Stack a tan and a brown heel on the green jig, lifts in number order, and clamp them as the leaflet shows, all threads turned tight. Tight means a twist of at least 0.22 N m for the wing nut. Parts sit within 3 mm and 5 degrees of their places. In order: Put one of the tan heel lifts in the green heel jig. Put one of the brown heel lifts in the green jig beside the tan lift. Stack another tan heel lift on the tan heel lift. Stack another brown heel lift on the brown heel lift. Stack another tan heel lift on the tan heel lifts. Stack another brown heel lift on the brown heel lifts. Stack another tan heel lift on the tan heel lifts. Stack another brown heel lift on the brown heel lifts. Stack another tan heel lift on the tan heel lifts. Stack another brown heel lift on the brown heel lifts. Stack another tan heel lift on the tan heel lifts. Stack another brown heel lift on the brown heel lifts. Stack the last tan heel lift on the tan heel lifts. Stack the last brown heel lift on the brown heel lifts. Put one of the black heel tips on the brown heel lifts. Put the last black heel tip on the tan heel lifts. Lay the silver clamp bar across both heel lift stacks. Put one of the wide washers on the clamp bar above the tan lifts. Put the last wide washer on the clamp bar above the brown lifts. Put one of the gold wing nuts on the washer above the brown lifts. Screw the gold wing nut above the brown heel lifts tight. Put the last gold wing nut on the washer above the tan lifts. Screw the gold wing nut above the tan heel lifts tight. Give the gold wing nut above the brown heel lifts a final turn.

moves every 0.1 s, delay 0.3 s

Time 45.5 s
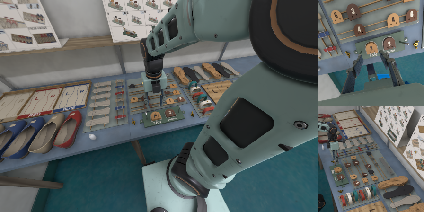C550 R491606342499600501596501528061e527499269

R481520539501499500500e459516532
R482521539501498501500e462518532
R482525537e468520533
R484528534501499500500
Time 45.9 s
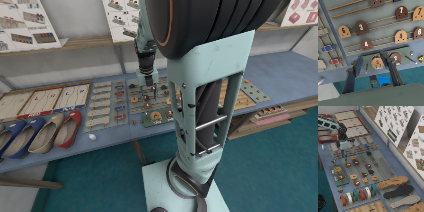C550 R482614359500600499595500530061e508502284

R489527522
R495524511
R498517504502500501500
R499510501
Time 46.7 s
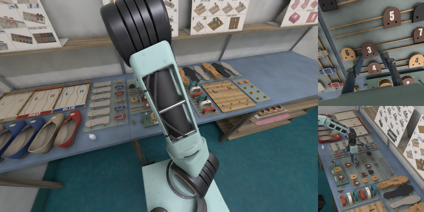C550 R473631376500600500595500532061e489515303

hold
hold
hold
R501497500
R502488500
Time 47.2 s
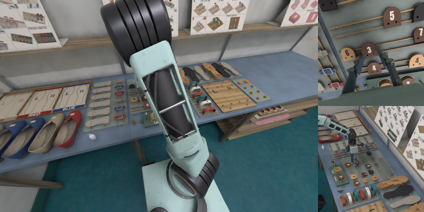C550 R474631376500600500595500532055e489515302

R505479496
R518477485
R532481474500501500500
R539487467499502500500
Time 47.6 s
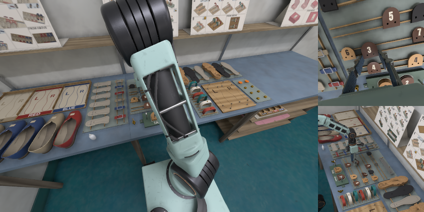C550 R474629375500600500595500532054e490514302

R541492466499503500500
R540495467
R541496467499502499500
R542496465499503499500
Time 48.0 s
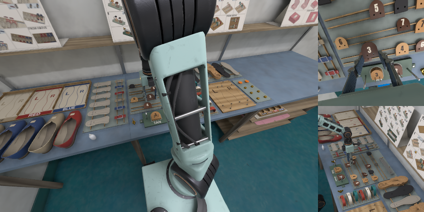C550 R484621368499600501595500531054e502506291

R540496467
R532498474499501499500
R524501480
R514504489
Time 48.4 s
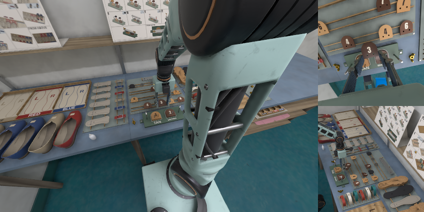C550 R504618351499600501596501527054e518500278

R506505496
R502504499
hold
hold
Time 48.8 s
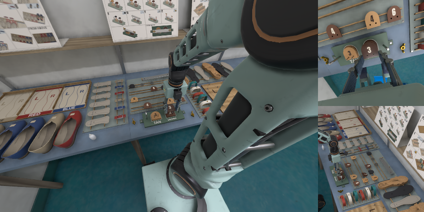C550 R515618343499600501596500527054e527499271

hold
R500500500
R500502500
R500503500
R500504500
R500505500
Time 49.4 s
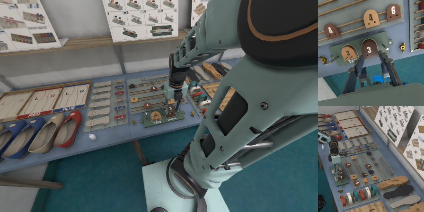C550 R516619342500600500596500527054e526499271

R500506500
R500506500
R500505500
R500505500
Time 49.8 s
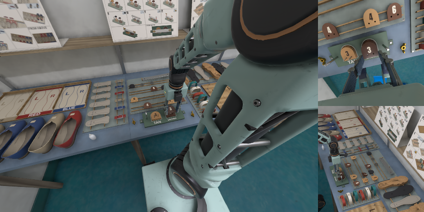C550 R516621342500600500596500527054e525499272

R500505500
R500505500
R500505500
R500505500
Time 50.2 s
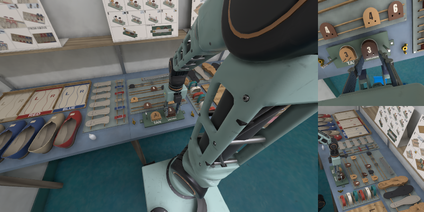C550 R516623342500600500596500527054e524499274

R500505500
R500505500
R500505500
R500504500
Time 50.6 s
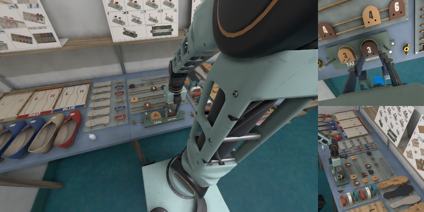C550 R516626342500600500596500527054e522499275

hold
hold
R500500500500500500510
R500500500500500500505
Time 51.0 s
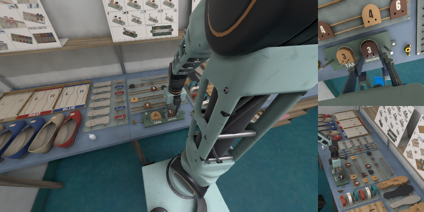C550 R516628342500600500596500527054e521500277

hold
R500493500
R500482500
R500469500
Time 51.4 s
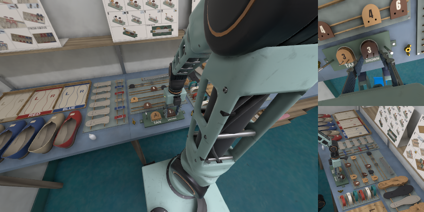C550 R516628342500600500596500527059e521500277

R500457500
R501460508
R501473520
R502497531
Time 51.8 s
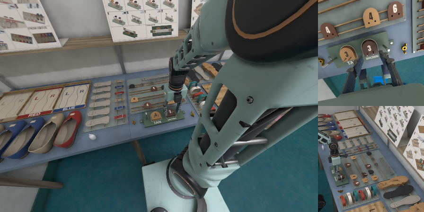C550 R516620342500600501596500527059e526499271

R502519537
R502532539e453510551
R502535538e458516551
R502533531
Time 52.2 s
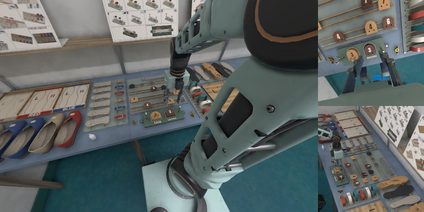C550 R516609350500600500596500527059e525499273

R502529521
R501521511
R500514504
R500507500
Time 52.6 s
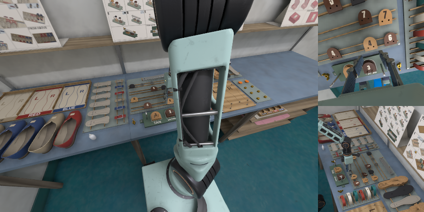C550 R517624366500600499596500526059e507505294

hold
hold
R500500500500500500482
hold
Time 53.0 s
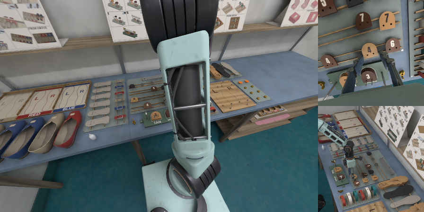C550 R517631369500600500596500526059e505508300

hold
hold
R499498500
R499488499
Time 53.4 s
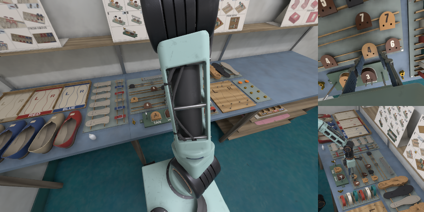C550 R517631369500600500596500526052e505508299

R496479495
R487477482
R477481469
R472486462
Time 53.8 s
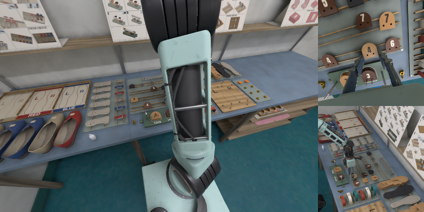C550 R517628368500600500596500526051e505507298

R470491460
R470493459
R471494461
R476497467
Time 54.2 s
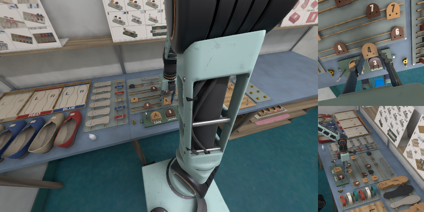C550 R508620357500600501596500526051e513501283

R482500476
R490503486
R496504494
R498503498
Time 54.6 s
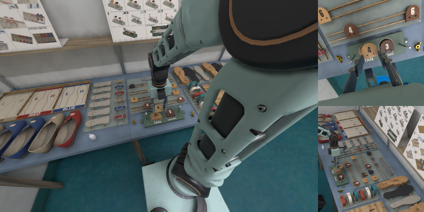C550 R496617340500600501596499527051e524499272

hold
hold
hold
R500501500
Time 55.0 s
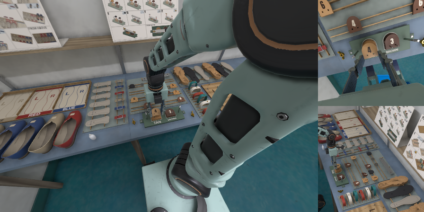C550 R494618336500600500596500526051e525499271

R500503500
R500505500
R500505500
R500505501
R500505501
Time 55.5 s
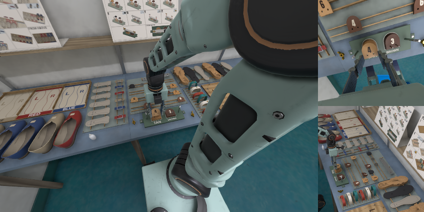C550 R493619336500600500596500527051e525499271

R500505500
R500505500
R500506500
R500506500
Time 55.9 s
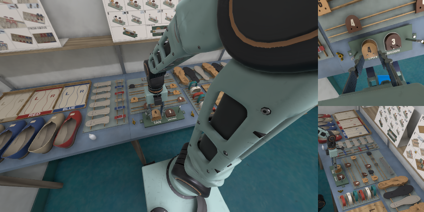C550 R493622336500600500596500526051e523499272

R500505500
R500505500
R500505500
R500505500
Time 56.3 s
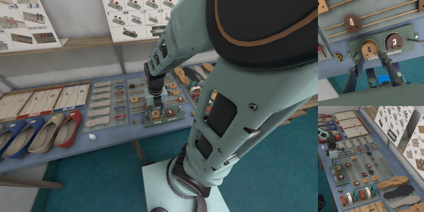C550 R493624336500600500596500527051e521499273

R500504500
hold
hold
R500500500500500500510
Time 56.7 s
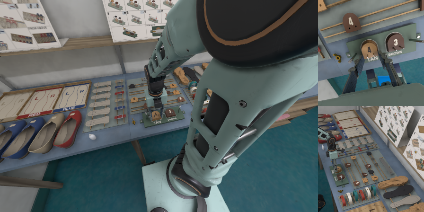C550 R493626336500600500596500527051e519499274

R500500500500500500507
hold
hold
hold
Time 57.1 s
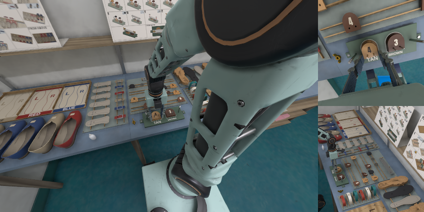C550 R493627336500600500596500527058e519499275

R500493500
R500483500
R500469500
R500458500
R495462507
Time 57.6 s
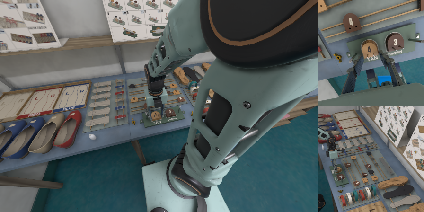C550 R493624336500600500596500526059e520499274

R488479519
R481502528
R480521532
R480532532
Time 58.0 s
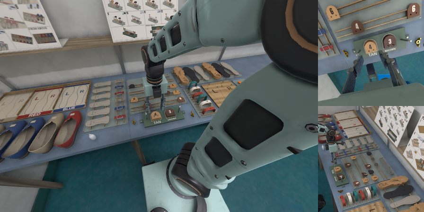C550 R492610338499600501596500527059e529499269

R480536532e449514533
R484534526
R490529516
R495522508
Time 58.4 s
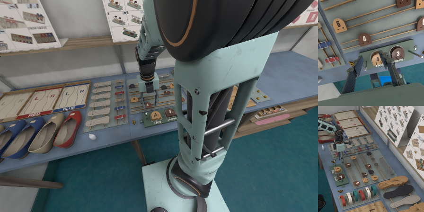C550 R483619352500600499596500526059e510501280

R498514503
R499507501
R500502500
hold
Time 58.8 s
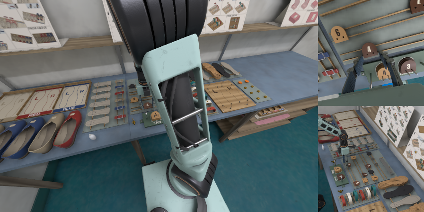C550 R479630358500600499596500526059e497507290

hold
R500500500500500500482
hold
hold
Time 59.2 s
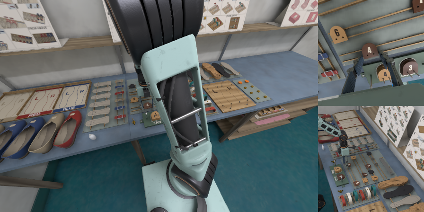C550 R479631358500600500596500526059e496507291

hold
hold
R501494500
R502483500
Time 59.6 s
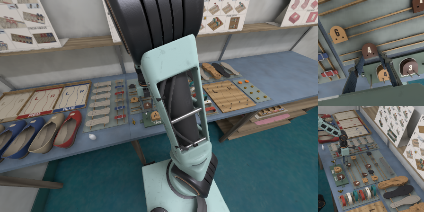C550 R479631358500600500596500526052e496507291

R513477495
R529477487
R540482481
R545489480
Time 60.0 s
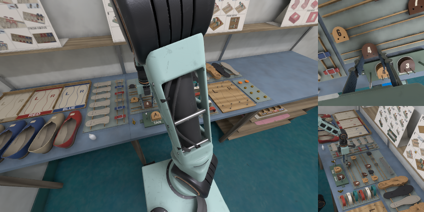C550 R480626358500600500596500526051e498506289

R546493480
R546494480
R541496481
R532500485
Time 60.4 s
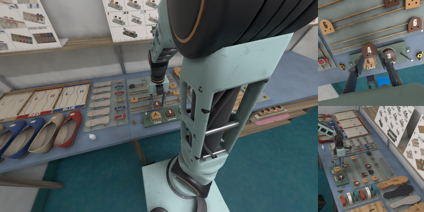C550 R498619350499600501596501527051e513501280

R521503491
R511504496
R504504499
hold
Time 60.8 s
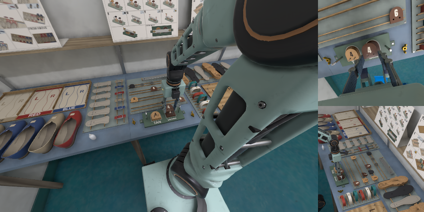C550 R512618344499600500596501527051e526499272

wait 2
R500501499
R500502499
R500503500
R500504500
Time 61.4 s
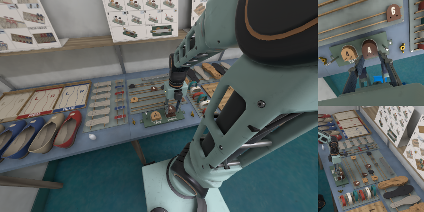C550 R516620343500600500596500527051e526499272

R500505500
R500506500
R500506500
R500505500
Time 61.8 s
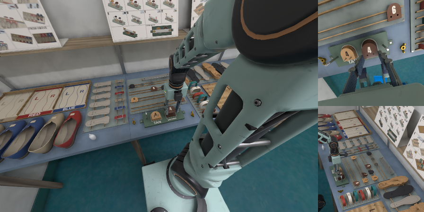C550 R516621342500600500596500527051e525499272

R500505500
R500505500
R500505500
R500505500
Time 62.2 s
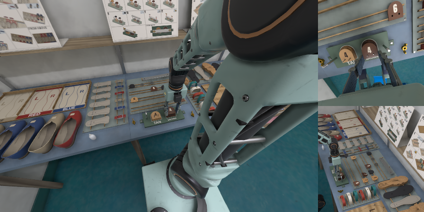C550 R516623343500600500596500527051e524499274

R500505500
R500505500
R500504500
hold
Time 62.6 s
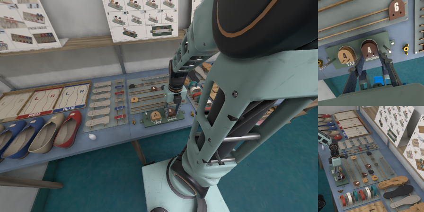C550 R516626343500600500596500526051e522499275

hold
R500500500500500500510
R500500500500500500505
hold
